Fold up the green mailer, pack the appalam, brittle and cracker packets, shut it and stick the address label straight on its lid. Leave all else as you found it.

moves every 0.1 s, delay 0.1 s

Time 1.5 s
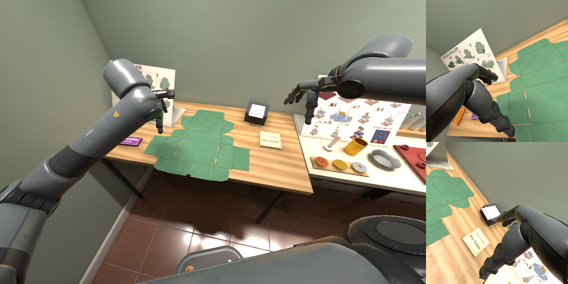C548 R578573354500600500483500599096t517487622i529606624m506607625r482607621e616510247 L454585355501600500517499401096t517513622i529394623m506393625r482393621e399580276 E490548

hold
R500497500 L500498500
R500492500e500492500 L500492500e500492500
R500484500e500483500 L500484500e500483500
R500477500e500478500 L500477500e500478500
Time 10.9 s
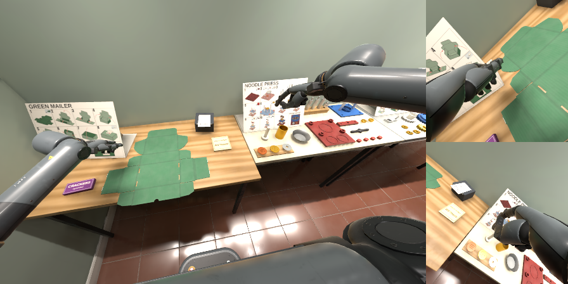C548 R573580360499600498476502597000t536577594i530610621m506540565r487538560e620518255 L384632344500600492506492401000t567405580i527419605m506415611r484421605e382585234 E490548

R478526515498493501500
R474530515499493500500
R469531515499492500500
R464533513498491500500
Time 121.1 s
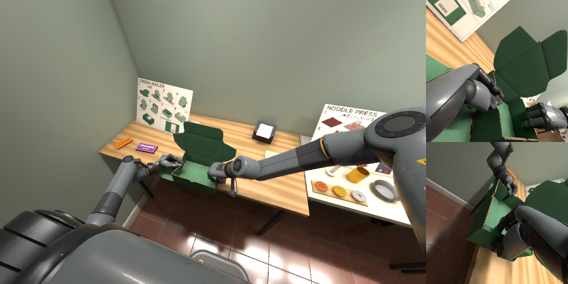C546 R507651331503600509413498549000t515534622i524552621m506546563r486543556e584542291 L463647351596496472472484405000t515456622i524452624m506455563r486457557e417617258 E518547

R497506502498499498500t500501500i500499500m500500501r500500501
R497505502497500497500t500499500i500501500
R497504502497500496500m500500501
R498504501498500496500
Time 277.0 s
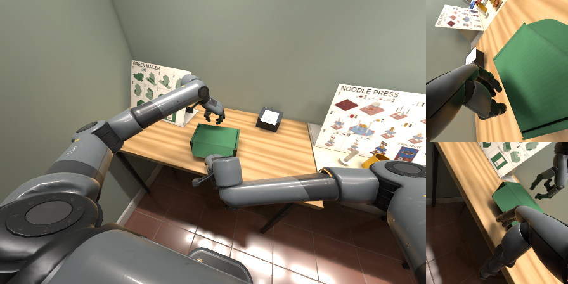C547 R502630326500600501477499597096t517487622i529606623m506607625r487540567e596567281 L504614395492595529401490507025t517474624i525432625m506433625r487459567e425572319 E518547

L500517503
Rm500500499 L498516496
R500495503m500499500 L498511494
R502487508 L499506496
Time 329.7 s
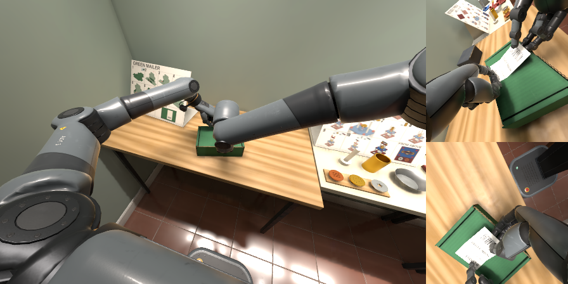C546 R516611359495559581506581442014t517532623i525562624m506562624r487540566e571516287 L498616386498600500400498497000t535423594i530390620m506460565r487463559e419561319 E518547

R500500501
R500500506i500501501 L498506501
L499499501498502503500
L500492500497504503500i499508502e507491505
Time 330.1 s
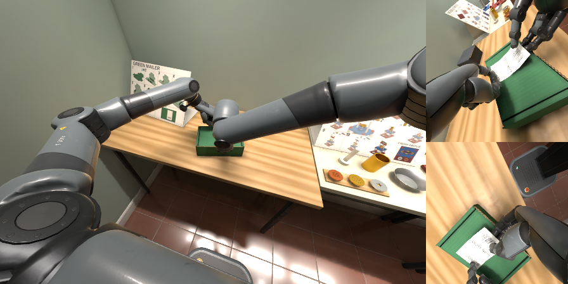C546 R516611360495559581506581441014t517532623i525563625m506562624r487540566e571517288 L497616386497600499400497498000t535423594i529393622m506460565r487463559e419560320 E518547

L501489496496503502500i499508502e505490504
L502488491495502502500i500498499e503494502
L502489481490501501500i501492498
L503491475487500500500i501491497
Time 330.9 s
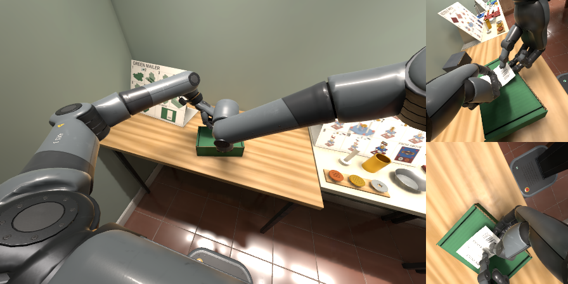C547 R516611360495559581506581441014t517532623i525563625m506562624r487540566e571517287 L498612372495597477400495502000t535423594i530390621m506460565r487463559e419559319 E518547

L500511499
L500511501
L500511501
L500510500
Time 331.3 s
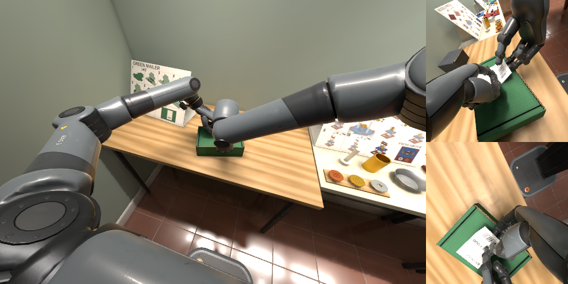C547 R516611359495559581506581441014t517532623i525563625m506562624r487540566e571517287 L498616372495597476400495502000t535423594i530390620m506460565r487463559e420560319 E518547

hold
hold
hold
hold
L500505499
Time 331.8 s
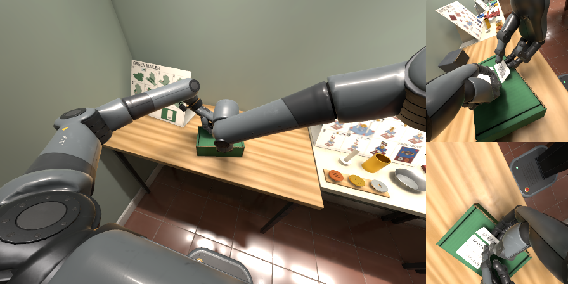C546 R516611360495559581506581441014t517532623i525563625m506562624r487540566e571517288 L498617373496597476400497502000t535423594i530389620m506460565r487463559e420561320 E518547

Li500502501
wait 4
Li500502501
hold
hold
R501500497
R501499492 Li500503501
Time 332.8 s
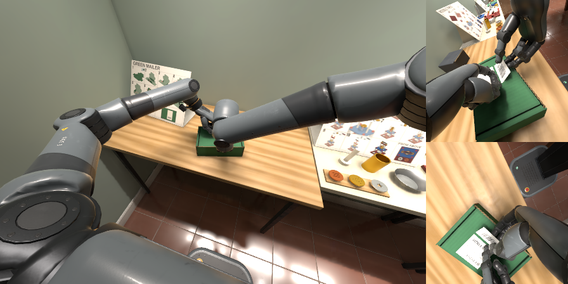C546 R516611359495559581506581441014t517532623i525563625m506562624r487540566e571517288 L498617373497597476400497501000t535423594i530390621m506460565r487463559e420561319 E518547

R501499490
R500498491
R500498492
R500499493
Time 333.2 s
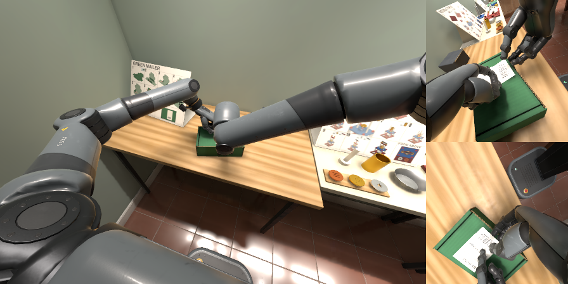C546 R516610355495559581506581441014t517532623i525563625m506562624r487540566e573515286 L498617373497597476400497501000t535423594i530390621m506460565r487463559e419561319 E518547

R500500496
hold
hold
hold
R515494488t500494501i501506500m500506500e511487490
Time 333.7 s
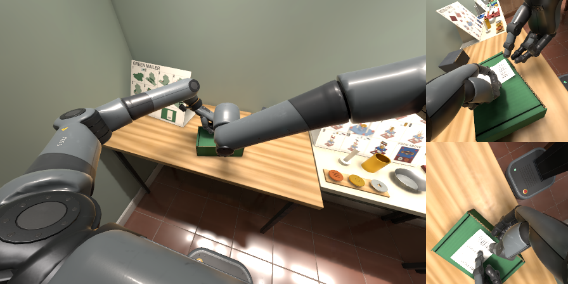C546 R516610353495559581506581441014t517532623i525563625m506562624r487540566e573514286 L498617373497597476400497501000t535423594i530390621m506460565r487463559e419561319 E518547

R530487476t500492501i501507500m500508500e525478480 L500503499
R538483477t500493500e533480475 L501494498502501503500
R543484485e534485474 L503485495506501502500
R544485490e533489473 L503484487510501501500i500501500
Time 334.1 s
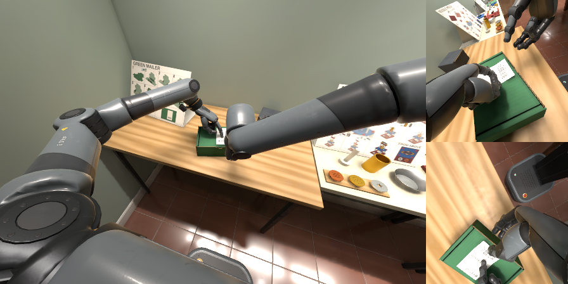C547 R528604345495559581506581442029t517524624i526569625m506570625r487540566e586506276 L498616372495597478400496502000t535423594i529392621m506460565r487463559e418560319 E518547

R544484491e532491471 L502490480512501501500i500498499
R544484491e531494469 L501501483509500500500
R545484492e529496468 L500510492504500500500
R546486494e528498467 L501515498
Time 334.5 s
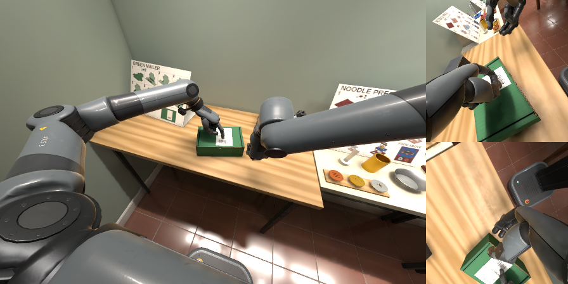C546 R545598342495559581506581442030t517523623i526570625m506570625r487540566e597503266 L499613366495600492400495502000t535423594i529391621m506460565r487463559e411557315 E518547

R545486494e526500467 L501515500501500500500
R543486493e523502467 L500509499
R538486493e518503470
R523492496
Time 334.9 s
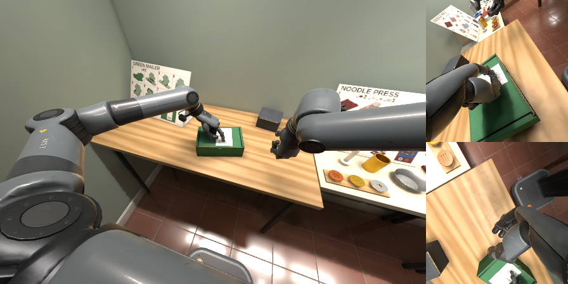C546 R565592338494559581506581442030t517523623i526570625m506570625r487540566e608503251 L499617366496600494400496502000t535423594i530389620m506460565r487463559e410558314 E518547

R508498500 Li500502501
Li500502501
hold
Li500503501
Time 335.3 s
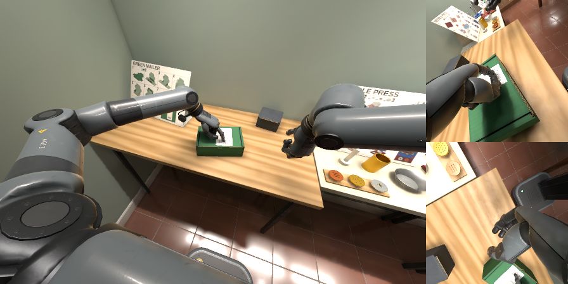C546 R571590337495559581506581441030t517523623i526570625m506570625r487540566e611504246 L499617366496600494400496502000t535423594i530389620m506460565r487463559e410558314 E518547

Li500503502
Li500504502
hold
L499501500i500502501
L497487499
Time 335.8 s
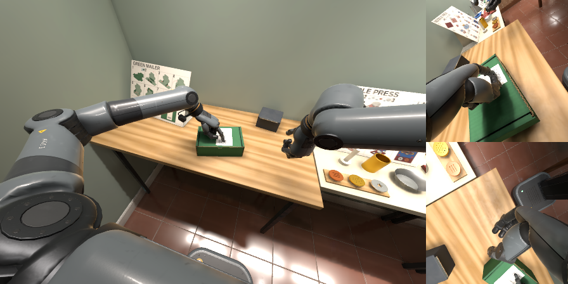C546 R571590337495559581506581441030t517523623i526570625m506570625r487540566e611504246 L500617366496600494400496502000t535423594i530389621m506460565r487463559e410558314 E518547

L492471498500498501500e491482495
L478468495501493500500i500501500
L463477491502489500500i500499499
L455484489502487500500
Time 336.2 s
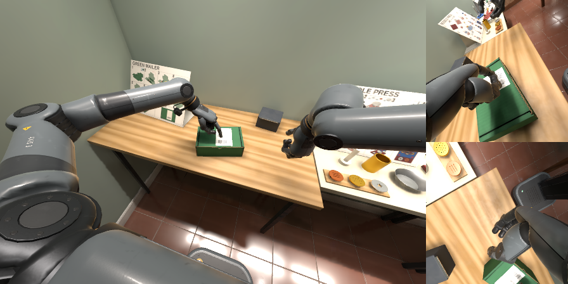C547 R570590337495559581506581441030t517523623i526570625m506570625r487540566e610504246 L495608365496600494400496497000t535423594i529391622m506460565r487463559e405552311 E518547

L455485489501486499500
L455486490501486499500
L456486490502486499500
L456486489502486499500
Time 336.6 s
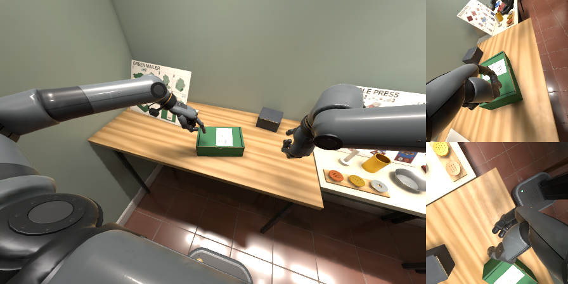C547 R571590337495559581506581441030t517523623i526570625m506570625r487540566e611504246 L475601360498600496403497476000t535423594i530390621m506460565r487463559e392540294 E518547

L455486489502487500500
L458487490501488500500
L465489492501489499500
L479494496501493499500
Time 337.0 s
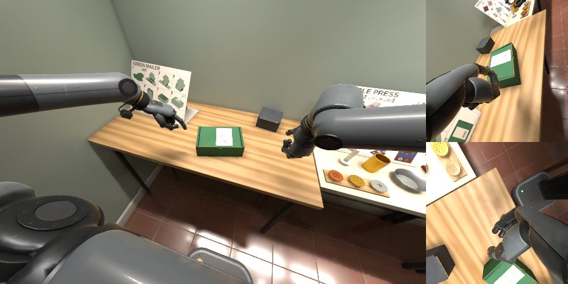C546 R571590337495559581506581441030t517523623i526570625m506570625r487540566e611504246 L455595356500600500411500455000t535423594i530390621m506460565r487463559e389520272 E518547

L493498499500498500500
hold
hold
hold
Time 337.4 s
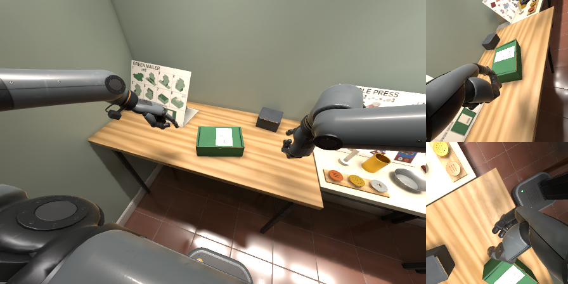C547 R571590337495559581506581441030t517523623i526570625m506570625r487540566e611504246 L451594355500600500412500452000t535423594i530390621m506460565r487463559e389519270 E518547

hold
hold
hold
hold
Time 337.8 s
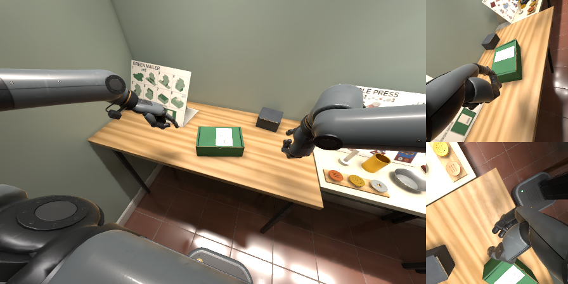C547 R571590337495559581506581441030t517523623i526570625m506570625r487540566e611504246 L451594355500600500412500452000t535423594i530390621m506460565r487463559e389519271 E518547

hold
hold
hold
hold
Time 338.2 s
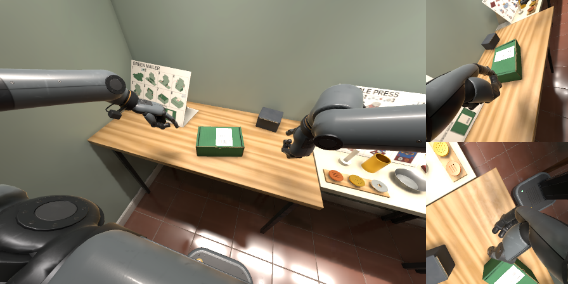C547 R571590337495559581506581441030t517523623i526570625m506570625r487540566e611504246 L451594355500600500412500452000t535423594i530390621m506460565r487463559e389519271 E518547

hold
hold
hold
hold
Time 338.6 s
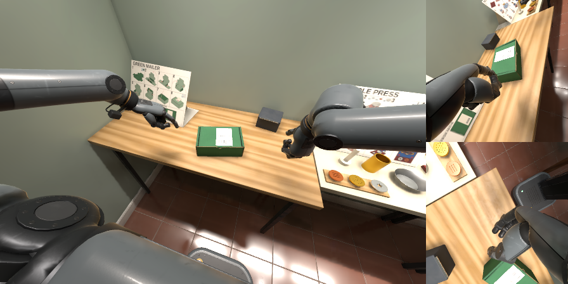C547 R571590337495559581506581441030t517523623i526570625m506570625r487540566e611504246 L451594355500600500412500452000t535423594i530390621m506460565r487463559e389519271 E518547

done
